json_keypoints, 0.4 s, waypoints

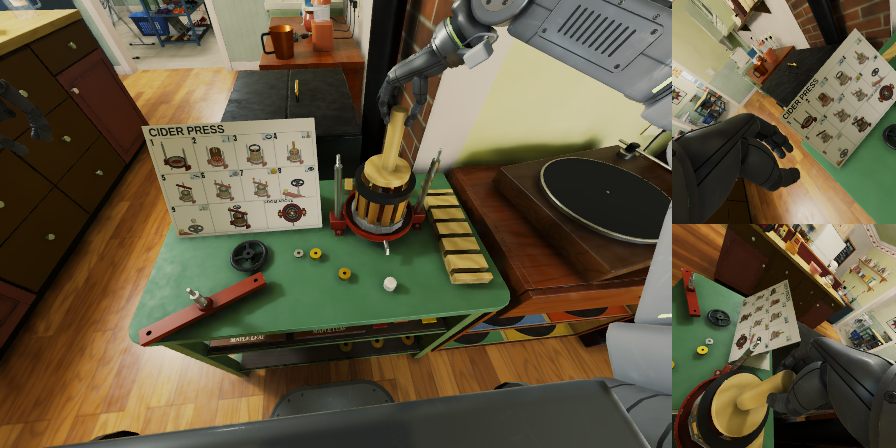R 548 -165 308, 0 0 -100, 50 86 0, 24, tips 13 21 104, 18 57 105, 3 58 105, -10 52 102, -23 54 92. L 481 399 341, 0 0 -100, -98 20 0, 20, tips 12 -23 105, 20 -55 106, 5 -56 105, -8 -33 56, -18 -33 50. Base. Head -6 52. Camera 129 -7 540, 62 -6 -78, -10 -99 0
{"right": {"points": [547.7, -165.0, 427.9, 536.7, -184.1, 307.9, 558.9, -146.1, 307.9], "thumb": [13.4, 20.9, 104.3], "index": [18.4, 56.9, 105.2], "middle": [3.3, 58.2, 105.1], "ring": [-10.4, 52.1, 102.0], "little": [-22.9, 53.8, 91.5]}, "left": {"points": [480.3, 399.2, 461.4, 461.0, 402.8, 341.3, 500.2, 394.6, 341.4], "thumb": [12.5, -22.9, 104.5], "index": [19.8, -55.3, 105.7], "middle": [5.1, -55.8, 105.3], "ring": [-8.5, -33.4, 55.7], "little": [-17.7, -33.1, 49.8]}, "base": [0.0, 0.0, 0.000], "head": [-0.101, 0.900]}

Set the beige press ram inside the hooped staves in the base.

{"right": {"points": [543.4, -161.3, 340.1, 539.4, -175.8, 220.2, 554.1, -150.6, 220.2], "thumb": [14.3, 37.4, 99.7], "index": [17.7, 47.0, 102.3], "middle": [3.6, 51.5, 102.6], "ring": [-10.4, 52.0, 102.0], "little": [-22.8, 53.8, 91.5]}, "left": {"points": [480.2, 399.4, 461.4, 460.7, 402.9, 341.3, 500.2, 394.7, 341.4], "thumb": [12.6, -23.0, 104.5], "index": [19.5, -54.5, 105.7], "middle": [5.1, -55.7, 105.4], "little": [-17.4, -33.1, 50.0]}}
